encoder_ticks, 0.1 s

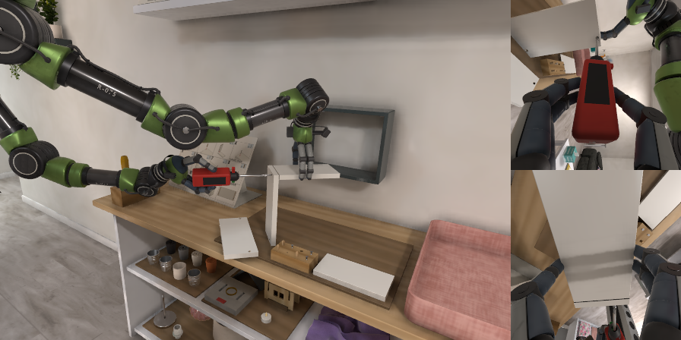R joints 39 53 55 39 -98 107, 650 -590 1021, 0 -1 -100, -73 -68 1, 93, tips 0 -53 145, 12 57 146, -12 57 147. L joints -53 22 63 147 -48 24, 446 -412 1014, 31 -95 -9, -20 -16 97, 35, tips 0 26 145, 12 -26 146, -12 -27 146. Torso joints 633. Base. Camera -201 -1008 1314, 79 54 -30, 57 -82 1
2488,2652,2669,2497,933,3269,93,0,-53,145,12,57,146,-12,57,147,1445,2295,2760,3716,1500,2326,35,0,26,145,12,-26,146,-12,-27,146,633,0,0,2048

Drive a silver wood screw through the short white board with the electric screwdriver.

2488,2641,2691,2494,938,3293,78,0,-12,139,12,22,145,-12,20,144,1446,2304,2747,3717,1497,2321,20,0,-8,129,12,3,134,-12,2,135,633,0,0,2048
